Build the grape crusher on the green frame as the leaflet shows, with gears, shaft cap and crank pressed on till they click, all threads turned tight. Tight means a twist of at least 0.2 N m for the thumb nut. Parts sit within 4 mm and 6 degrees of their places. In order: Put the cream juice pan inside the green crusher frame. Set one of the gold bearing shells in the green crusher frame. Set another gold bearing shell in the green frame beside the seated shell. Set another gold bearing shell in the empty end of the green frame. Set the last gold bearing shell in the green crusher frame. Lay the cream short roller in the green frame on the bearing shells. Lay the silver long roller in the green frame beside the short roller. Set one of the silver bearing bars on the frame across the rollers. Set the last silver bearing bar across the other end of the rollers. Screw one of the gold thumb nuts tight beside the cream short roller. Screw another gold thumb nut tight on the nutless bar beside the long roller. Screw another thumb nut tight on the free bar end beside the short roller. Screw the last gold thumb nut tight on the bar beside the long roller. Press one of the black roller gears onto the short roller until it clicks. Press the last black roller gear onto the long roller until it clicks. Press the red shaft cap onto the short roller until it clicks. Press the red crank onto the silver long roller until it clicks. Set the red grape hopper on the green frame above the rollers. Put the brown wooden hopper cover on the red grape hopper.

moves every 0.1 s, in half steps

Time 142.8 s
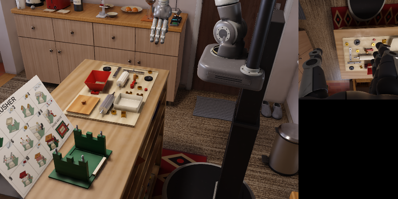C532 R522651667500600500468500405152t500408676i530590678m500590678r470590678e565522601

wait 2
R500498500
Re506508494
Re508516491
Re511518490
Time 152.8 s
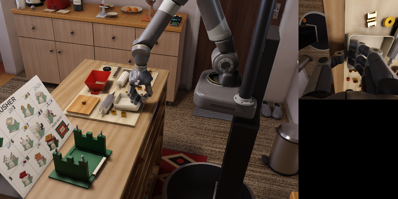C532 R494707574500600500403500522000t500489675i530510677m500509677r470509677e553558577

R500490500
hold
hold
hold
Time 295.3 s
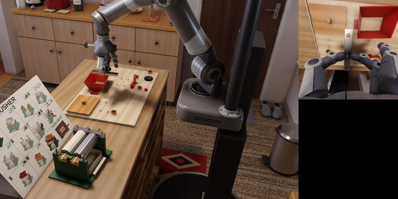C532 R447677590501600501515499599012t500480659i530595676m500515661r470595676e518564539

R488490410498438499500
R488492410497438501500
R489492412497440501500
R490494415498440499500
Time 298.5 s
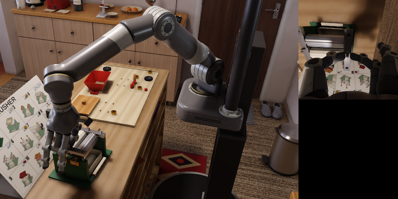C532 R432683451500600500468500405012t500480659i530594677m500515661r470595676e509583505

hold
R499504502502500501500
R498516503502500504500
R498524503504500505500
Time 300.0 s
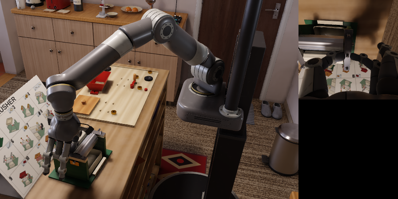C532 R431691452498600502468501405012t500479658i530594677m500515661r470595676e508585503

Rt500497500m500503500
Rt500496500m500505500
Rt500495500i500509496m500507500r500509496
Ri500519490m500505500r500519490
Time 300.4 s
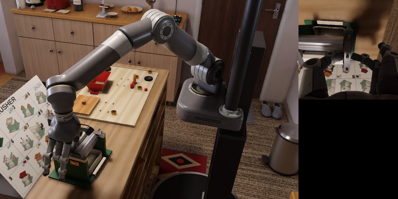C532 R432692452498600502468502405022t500475658i530599674m500521661r470600674e508586503

Ri500523486m500502500r500520488
Rt500499500i500518487r500516489
Rt500501500i500511491r500512491
Ri500507494r500509493
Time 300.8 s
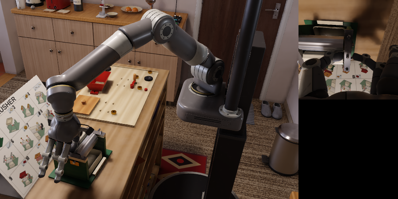C532 R432692452498600502468502405024t500474658i530621660m500522661r470621660e508586503

Rt500502500i500505496
Rr500502498
hold
Rr500501499
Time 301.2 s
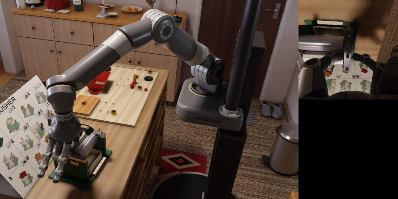C532 R432692452498600502468502405023t500476658i530625657m500522661r470622659e508586503

R500492500r500503497
R500480500
R500474500r500503497
R500476500r500503497
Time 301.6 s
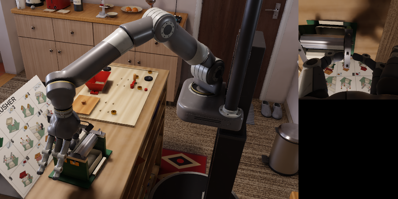C532 R432688452498600502468502405023t500476658i530625657m500522661r470622659e509584503

R500484500
hold
R500498500
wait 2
Rt500498503m500503502
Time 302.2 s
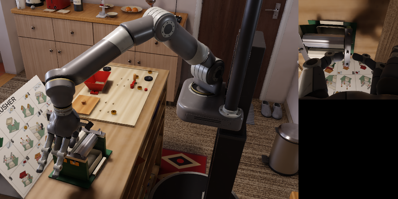C532 R432686452498600502468502405023t500476658i530625657m500522661r470622659e509584503

Rt500484514m500517513
Rt500461521m500542520
Rt500445516m500555515
Rt500448505m500549504
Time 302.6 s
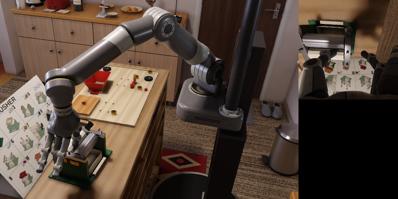C532 R432686452498600502468502405096t500442679i530625657m500561681r470622659e509584503

Rt500469498m500529497
Rt500483496m500513497
hold
hold
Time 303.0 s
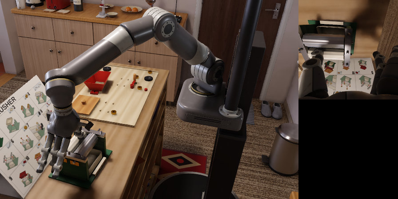C532 R432686452498600502468502405152t500409677i530625657m500590678r470622659e509584503

R506488517t500507499m500491500r500502498
R510474534t500511499m500488500
R513468545t500510499m500489500
R515474549t500509499m500490499r500503497
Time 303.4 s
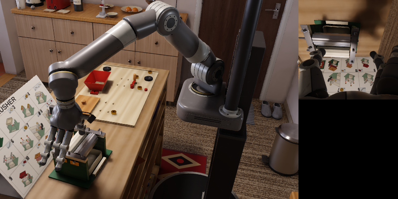C532 R433682458498600502468501405137t500418676i530625657m500579679r470621660e512579508

R515480549t500508500m500489500
R514482550t500507500m500489500
R515484553501502498500t500507500m500488500
R515486553t500507500m500489500e522476522
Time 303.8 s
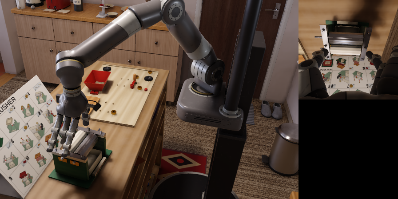C532 R436678468498600502468501405118t500426676i530625657m500567678r470621660e517572515

R516490551t500507500m500489500e523476520
R516492551t500508500m500488500e521478524
R517494554t500508500m500488500
R516498556498502499500t500509500m500488500
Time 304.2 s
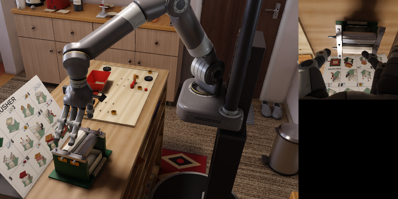C532 R440676481498600502468501405093t500435676i530625657m500551678r470621661e522566520

R515500553t500509500m500488500
R515500553t500510500m500488500
R516502551t500510500m500488500
R517504554t500509500m500488500
